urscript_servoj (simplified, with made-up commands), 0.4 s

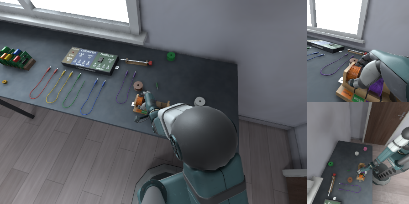R joints -92 43 122 -48 39, 5 587 56, -40 49 -78, 47 84 28, 43, tips 15 17 124, 21 75 125, 5 76 126. Torso joints 604. Base. Head 72 63. Camera -40 233 735, 14 43 -89, 95 -32 0
servoj([-1.6087, 0.7500, 2.1256, -0.8370, 0.6791])
rq_move(140)
set_thumb([0.015, 0.017, 0.124])
set_index([0.021, 0.075, 0.125])
set_middle([0.005, 0.076, 0.126])
set_torso([0.604])
set_base([0.000, 0.000, 0.0000])
set_head([1.2502, 1.1008])

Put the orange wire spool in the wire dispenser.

servoj([-1.6086, 0.7501, 2.1246, -0.8362, 0.6789])
rq_move(87)
set_thumb([0.016, 0.006, 0.124])
set_index([0.021, 0.084, 0.125])
set_middle([0.005, 0.085, 0.126])
set_base([0.000, 0.000, -0.0004])
set_head([1.2489, 1.1006])
